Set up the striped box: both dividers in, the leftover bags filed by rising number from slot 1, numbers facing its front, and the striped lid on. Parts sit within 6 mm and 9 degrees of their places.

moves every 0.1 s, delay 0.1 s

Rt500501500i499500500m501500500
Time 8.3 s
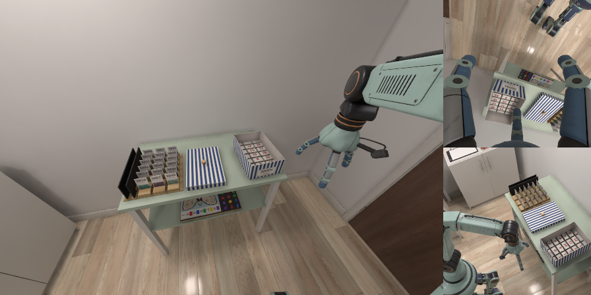C539 R582588333500600500400500491142t500418647i571541647m429541647e555513251

R500506500t500512500i490494500m510494500
R500515500
R500519500500501500500t500510499i491495499m509495499
R500518500t500507499i491495499m509495499
R500512500t500506500i490495500m510495500
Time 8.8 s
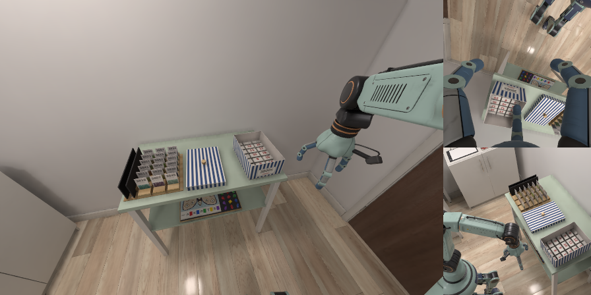C539 R582594333500600500400500492121t500431647i559534647m441534647e555513252

R500505500t500505500i490494500m510494500
Rt500506500i489494500m511494500
Rt500507500i490494500m510494500
Rt500508500i490494500m510494500
Rt500509500i490494500m510494500
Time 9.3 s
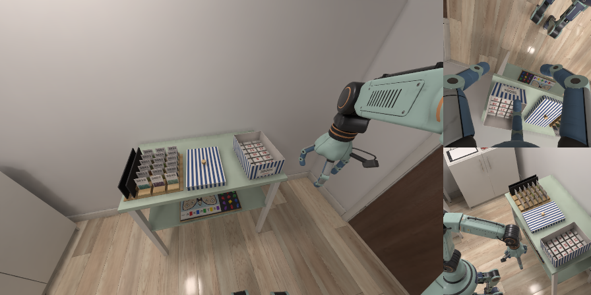C539 R582596333500600500400500492090t500441646i544525647m456525647e555513253

Rt500509500i490494500m510494500 B501501500
Rt500509500i490494500m510494500 B507504502
Rt500511500i490494500m510494500 B517508504
Rt500512500i489494500m510494500 B527513507
Rt500512500i489494500m511494500 B536518509
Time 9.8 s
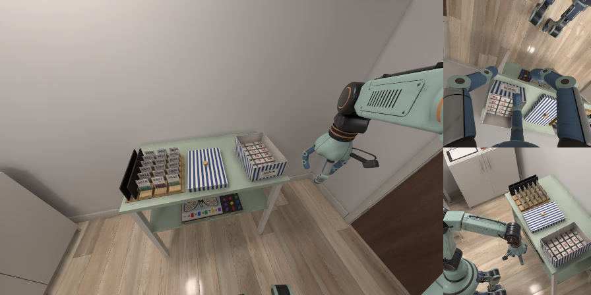C539 R582596333500600500400500492054t500459647i527516647m473516647e555513253

Rt500512500i489494500m511494500 B544522511
Rt500512500i495497500m505497500 B550525513
Rt500512500i496497500m505497500 B554527514
Rt500507500i497498499m503498499 B557529515
Rt500510496i484491492m516490492 B559530515
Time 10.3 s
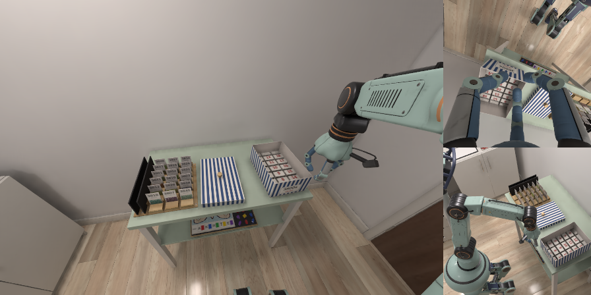C539 R582596333500600500400500492026t500477647i517510647m483510647e555513253

Rt500503499i498499499m502499499 B560530515
Rt500511495i488493493m512493493 B557529514
Rt500497502i507504504m493504504 B554527514
Rt500501500i499499500m501499500 B549525513
Rt500496503i508505504m492505504 B541521511
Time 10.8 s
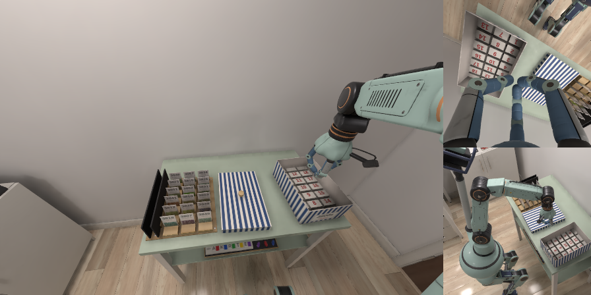C539 R582596332500600500400500492011t500483644i510506644m490506644e557513250

B534517509
Ri505503502m495503502 B525513506
B516508504
hold
hold
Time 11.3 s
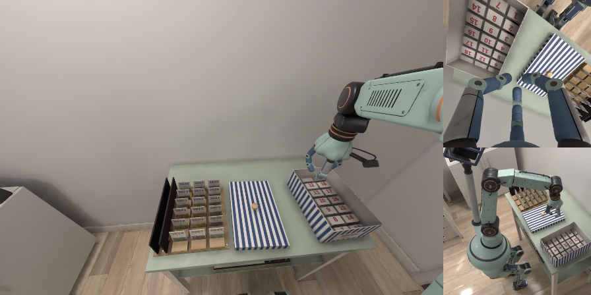C540 R583596332500600500400500492021t500481646i516509646m484509646e556513252

hold
hold
hold
hold
hold
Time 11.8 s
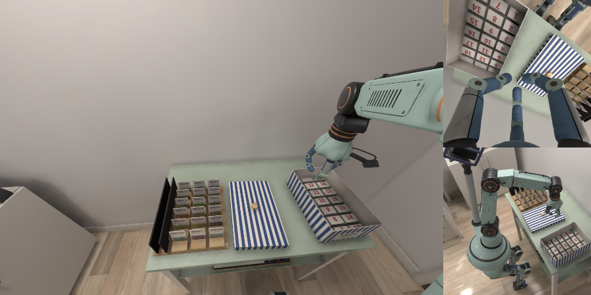C539 R582596332500600500400500492022t500481646i516509646m484509646e555513253

R491500499
R479501499
R465501498
R454501498
R445502497
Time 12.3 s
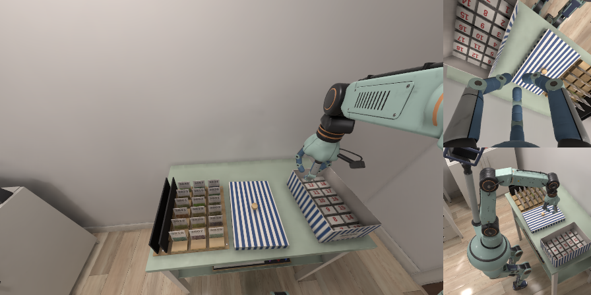C539 R568597332500600500400500492022t500481646i516509646m484509646e553512249

R441502497
R438502497
R438503497
R438503497
R438503497
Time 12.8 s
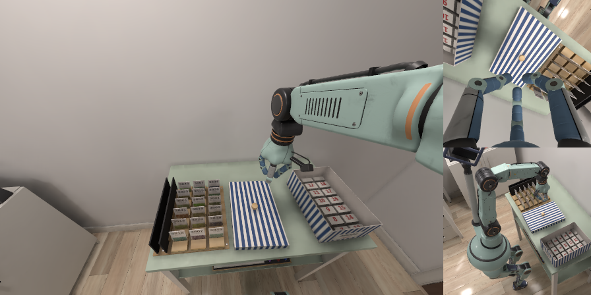C539 R539598330501600500400501492022t500481646i516509646m484509646e553512247

R438502496
R438502496
R438503497
R438503497
R438503497
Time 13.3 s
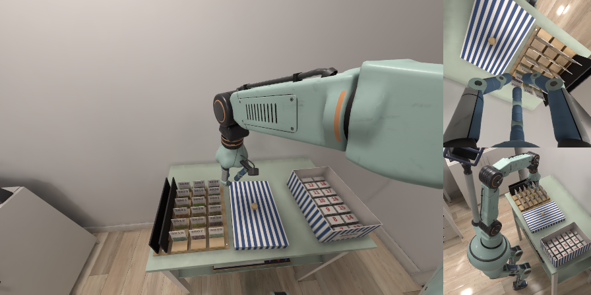C539 R502599327501600500400501492022t500481646i516509646m484509646e546515257

R438503497
R438503497
R437503497
R438504497
R439507497
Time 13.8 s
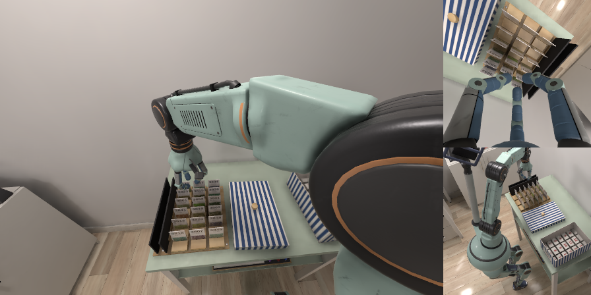C539 R469601325501600500400501492022t500481646i516509646m484509646e530522267

R443515497
R450524498
R468530499
R486531500
R497523500
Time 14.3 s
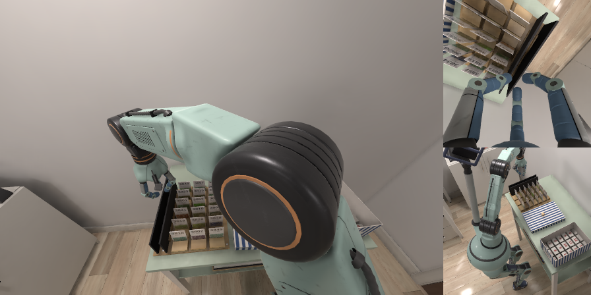C539 R448612324501600500400501492022t500481646i516509646m484509646e516531273

R500513500
R501506500
hold
hold
hold
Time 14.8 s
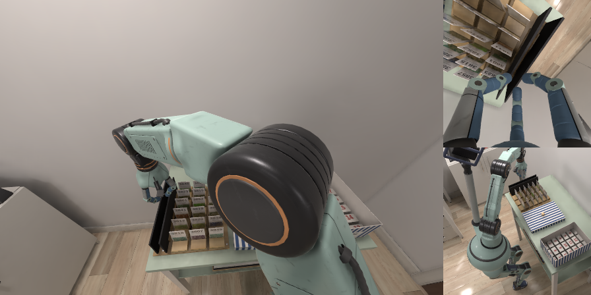C539 R447617324500600500400500492022t500481646i516509646m484509646e514532274

R500507502500499500500
R500516503
R500528502
R500534501
R501533501
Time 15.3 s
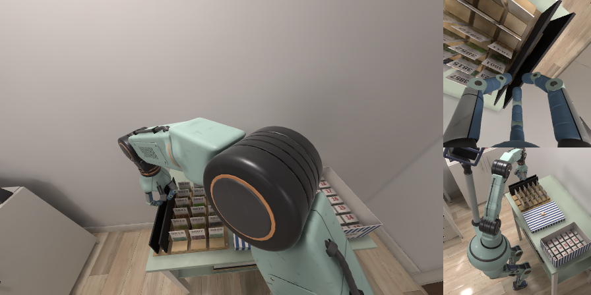C539 R447626325500600500400500491022t500481646i516509646m484509646e513534275

R501526501
R500519500
R500512500
R500507500
R500505499
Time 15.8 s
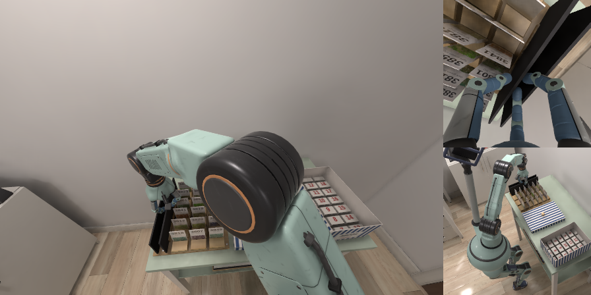C539 R448637325500600500400500491022t500481646i516509646m484509646e510538278

R500503499
R500502500
hold
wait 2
R499500500t500505500i496498500m504498500
R499500501
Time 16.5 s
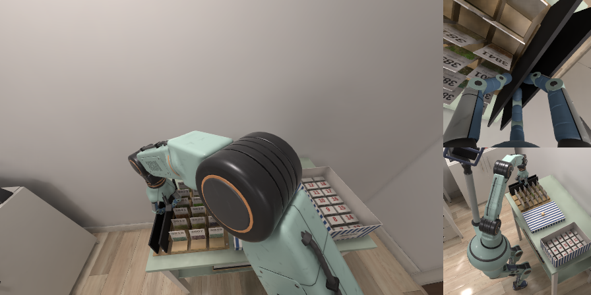C539 R448638325500600500400500491021t500481646i516509646m484509646e510538278

Rt500505500i496498500m504498500
R500500500t500505500i496497500m504498500
Rt500505500i496497500m504498500
Rt500505500i496497500m504497500
Rt500499500i500500499m504497500
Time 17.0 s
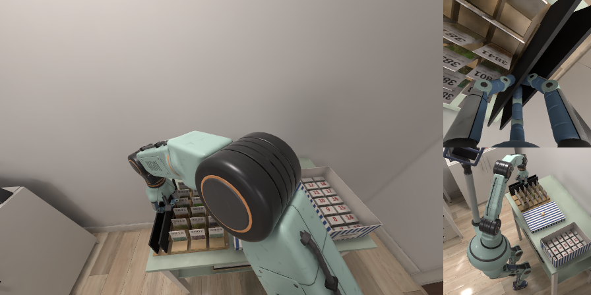C539 R447638325500600500400500491009t500488647i511507647m489507647e510538278

Ri501500499m505496499
Rm506496499
R500499500t500505498i497498498m504497497
R500490500t500510496i491495496m508495494
R500479500t500514493i486492492m512492490
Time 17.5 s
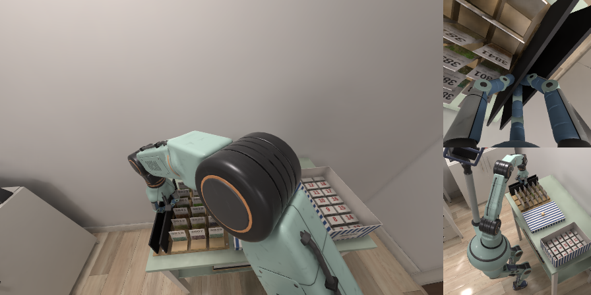C539 R447638325500600500400500491005t500487647i510506645m494505647e510538278

R500464500i487492492m513490490
R500451500t500512494i489492493
R501442500
R506440501i488492493m512490492
R524450502
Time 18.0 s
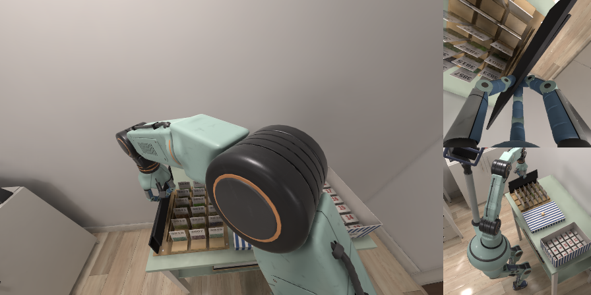C539 R447617325500600500400500491002t500489646i507505645m495505645e514532274

R544463503
R558478504
R563491505501499499500
R564498505
R564500504
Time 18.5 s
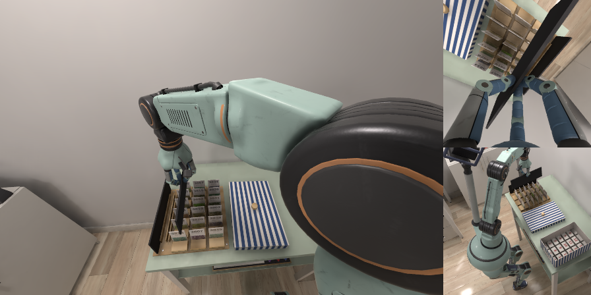C539 R471599327500600501400500490002t500489647i506505645m495505646e531521266

R565500504501500499500
R565500504
R565500504501500499500
R565500505501500498500
R565500505501499498500
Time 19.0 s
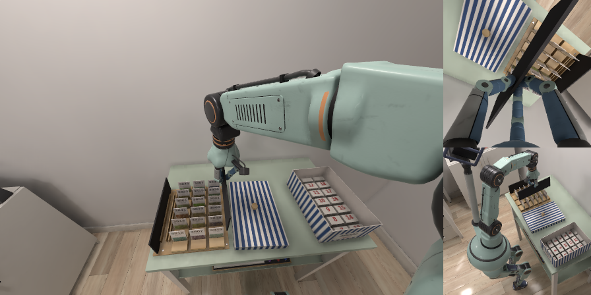C539 R506599330500600502401500490002t500489647i506505645m495505646e547514255

R565500505
R565500505501500499500
R566500505502500498500
R566500505
R565500505501500498500
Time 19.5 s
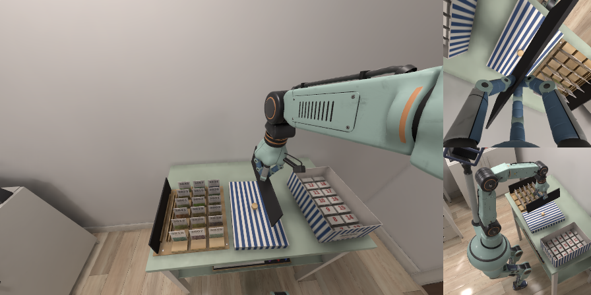C539 R545599332501600505401502489002t500489647i506505645m495504646e553512247

R566500505
R566500505501500498500
R566501505502499498500
R566501505
R566500506
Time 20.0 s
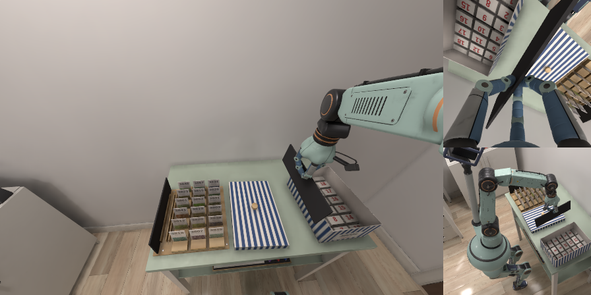C539 R580599335502600507401503488002t500489647i506505645m495504646e555513252

R566501506501500499500
R566504505
R563506504501500498500
R552511504
R537515504
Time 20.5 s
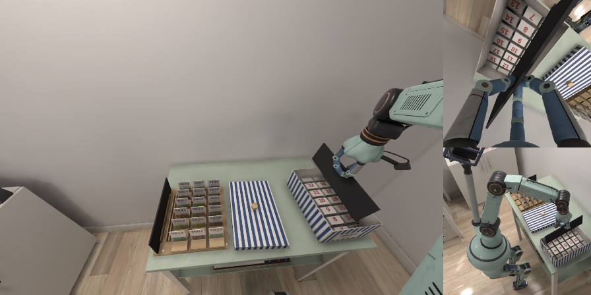C539 R611600337502600508401503488002t500489647i506505645m495504646e563517262

R521514503
R509511501
R502507500
R500504500
hold
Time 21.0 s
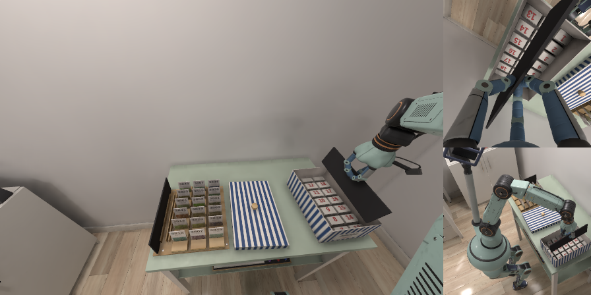C539 R622606338503600509401504488002t500489647i506505645m495504646e569520267

hold
hold
R498501502498500500500
R497503503497499499500
R498505503497499499500
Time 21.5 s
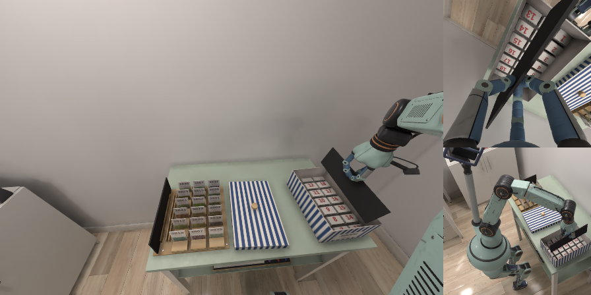C539 R621608339504600506401505487002t500489647i506505645m495504646e569520268

R499505501
R499507500
R500508500
R500508499
R500508497
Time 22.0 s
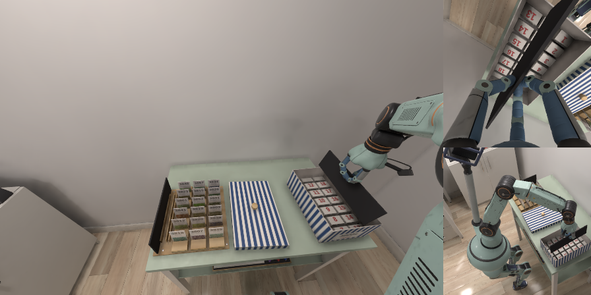C539 R621611339504600505401505487002t500489647i506505645m495504646e570521269

R501507496
R501506497
R500508499
R499510500499500500500
R500513501498500500500
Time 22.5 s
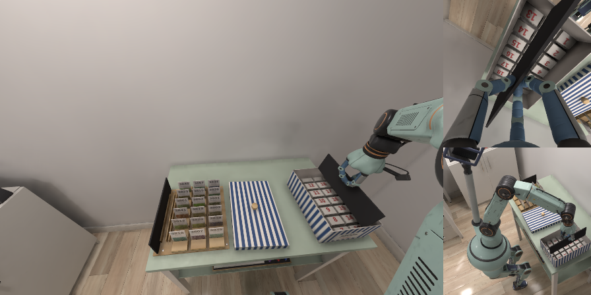C539 R621615338504600505401505487001t500489647i506505645m494504646e571521270

R500515502497500500500i489493493m513491491
R500517503496500499500
R499518504496500499500
R499519504496500500500
R500518503
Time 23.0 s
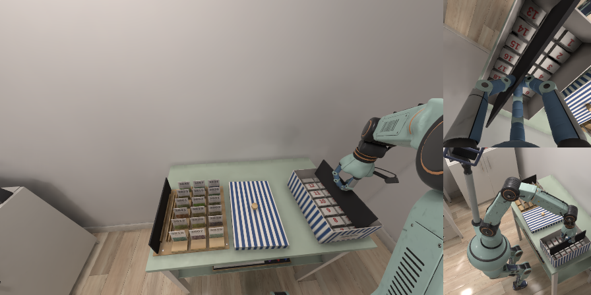C539 R621624339505600499401505486001t500489647i506505645m495504646e573524275

R500515502
R500513500
R500513500
R500513500
R499513500
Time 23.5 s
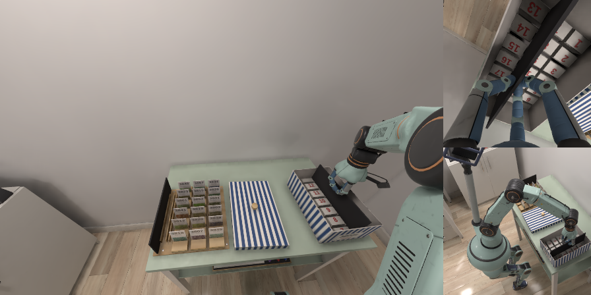C539 R621632340505600497401505486001t500489647i506505645m495505646e575527278

R500512500
R500511500
R500510500
R500508500
R500506500
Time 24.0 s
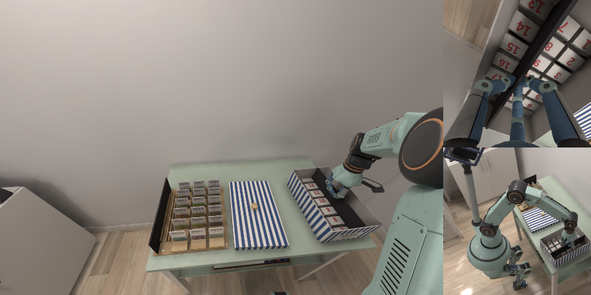C539 R621638339505600497401505486001t500489647i506505645m495505646e576529281

R500504500
R500502500
hold
hold
R499500500499500500500t500511494i491494493m511492492
R499499500t500504497i498498497m502497496
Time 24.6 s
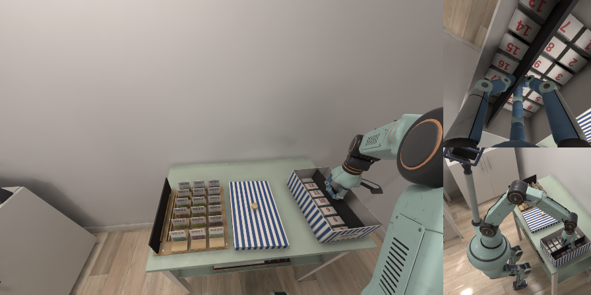C539 R621639340505600497401505486001t500489647i506505645m495505646e576530281

R499496500t500495500i507503501m492503500
R499493500t500493500i510505502m489505501
R499486500t500493501m489505502
R499478500t500496500
R496465500t500499500m498501500
